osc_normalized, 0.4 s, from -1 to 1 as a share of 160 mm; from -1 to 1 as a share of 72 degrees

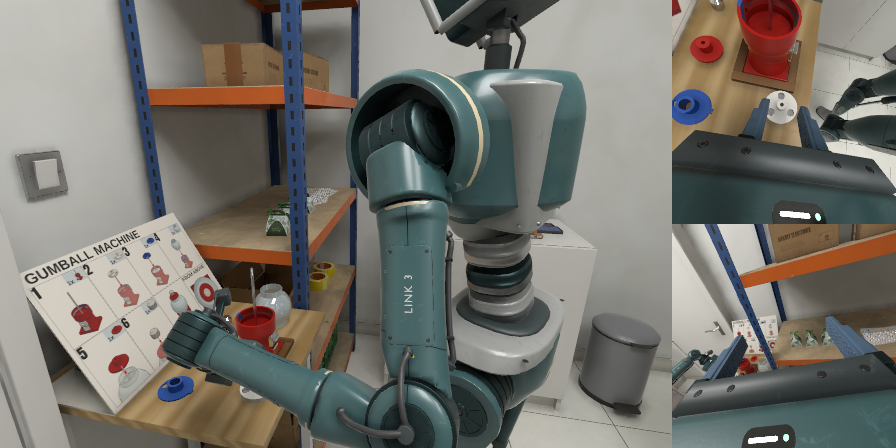R 345 -318 524, 75 66 -7, 66 -75 -1, 110. L 300 327 85, 34 -59 -73, -87 -49 -1, 40. Base. Camera -193 625 526, 64 -71 -30, -74 -67 0

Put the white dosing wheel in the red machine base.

[0.000, 0.000, 0.000, 0.000, 0.000, 0.000, -1.00, 0.046, -0.085, -0.170, 0.000, 0.000, 0.003, 0.27, 0.000, 0.000, 0.000]
